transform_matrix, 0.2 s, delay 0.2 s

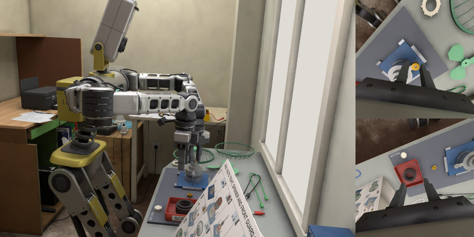R 427 -264 176, 0 0 -100, 6 100 0, 45. L 442 13 85, 1 0 -100, 76 65 1, 28. Base. Camera 544 -1234 579, -14 96 -25, 99 16 4
right matrix: -0.998 0.059 0.002 0.427 0.059 0.998 0.001 -0.264 -0.002 0.001 -1.000 0.176; gripper: 0.045
left matrix: -0.646 0.763 0.005 0.442 0.763 0.646 0.004 0.013 0.000 0.006 -1.000 0.085; gripper: 0.028
base: 0.000 0.000 0.000

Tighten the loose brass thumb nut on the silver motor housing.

left matrix: -1.000 -0.014 0.001 0.442 -0.014 1.000 0.000 0.014 -0.001 0.000 -1.000 0.084
